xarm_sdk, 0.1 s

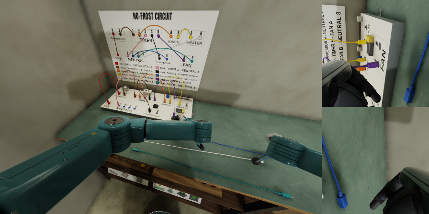R 410 -484 71, -14 -69 -71, 98 -20 0, 14, tips 15 26 125, 16 67 126, 6 43 74. L 507 -4 71, 14 69 -71, -98 19 0, 14, tips 15 -27 124, 15 -67 125, 6 -44 74. Base. Camera 147 7 525, 74 7 -66, 10 -100 0
right.set_servo_cartesian([410.3, -483.8, 71.3, -179.9, 45.0, 78.7])
right.set_gripper_position(123)
right.move_thumb(15.1, 26.4, 124.5)
right.move_index(15.6, 67.2, 125.7)
right.move_middle(6.1, 43.5, 74.4)
left.set_servo_cartesian([507.2, -4.0, 71.5, -179.9, 45.1, -101.1])
left.set_gripper_position(121)
left.move_thumb(15.4, -27.0, 124.2)
left.move_index(15.4, -67.4, 125.5)
left.move_middle(6.2, -43.7, 74.3)
base.move(0.0, 0.0, 0.0)

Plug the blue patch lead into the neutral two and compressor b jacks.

right.set_servo_cartesian([410.5, -483.2, 71.4, -179.9, 45.0, 78.7])
right.set_gripper_position(122)
right.move_thumb(15.1, 26.7, 124.0)
right.move_index(16.0, 67.0, 125.4)
right.move_middle(6.1, 43.6, 74.6)
left.set_servo_cartesian([507.1, -3.7, 71.5, -179.9, 45.1, -101.1])
left.set_gripper_position(117)
left.move_thumb(15.3, -27.0, 124.2)
left.move_index(15.3, -67.2, 125.2)
left.move_middle(6.1, -43.9, 74.4)
base.move(0.0, 0.2, 0.0)
